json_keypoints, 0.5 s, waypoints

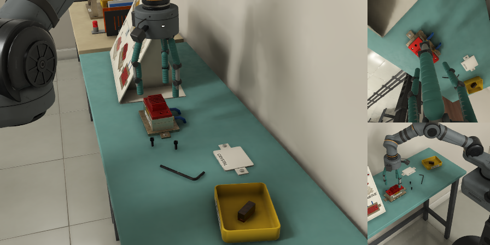R 502 394 101, 0 0 -100, 100 3 0, 87. Base. Camera 297 -572 550, 23 84 -49, 96 -27 -2
{"arm": {"points": [501.9, 394.0, 221.3, 448.3, 392.2, 101.4, 555.0, 395.6, 101.2]}, "base": [0.0, 0.0, 0.000]}

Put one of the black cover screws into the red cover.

{"arm": {"points": [504.9, 281.6, 199.6, 480.5, 276.4, 79.8, 527.3, 286.5, 79.4]}, "base": [-0.2, 0.0, 0.000]}
